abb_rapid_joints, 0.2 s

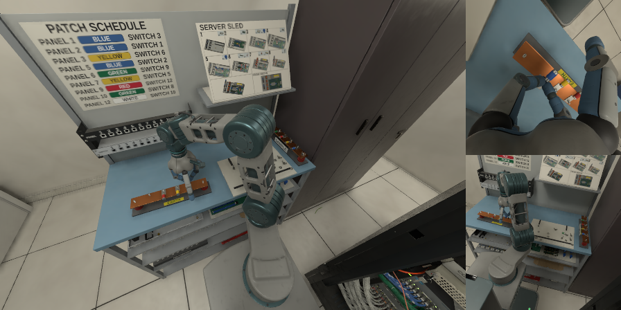R joints 18 -58 8 108 0 64 -49, 482 173 111, 0 0 -100, 1 100 0, 0, tips 0 -8 158, 102 0 154, 0 9 158, -103 0 154. Torso joints 549. Base. Camera 16 134 675, 67 -25 -70, -35 -94 0
MoveAbsJ [17.8,-58.2,8.1,107.9,0.0,64.0,-49.4], vmax, fine, tool0;
g_MoveTo 0.0;
Set_thumb [0.0,-8.0,157.8];
Set_index [102.1,0.0,153.6];
Set_middle [0.0,9.2,158.4];
Set_ring [-102.5,0.0,153.6];
Set_torso [549.4];
Set_base [0.0,0.0,0.0];

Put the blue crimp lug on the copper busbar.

MoveAbsJ [18.1,-58.3,9.2,109.4,0.0,61.3,-49.0], vmax, fine, tool0;
g_MoveTo 0.3;
Set_thumb [0.0,-2.1,154.9];
Set_index [101.7,0.0,153.8];
Set_middle [0.0,-0.7,153.3];
Set_ring [-102.4,0.0,153.7];
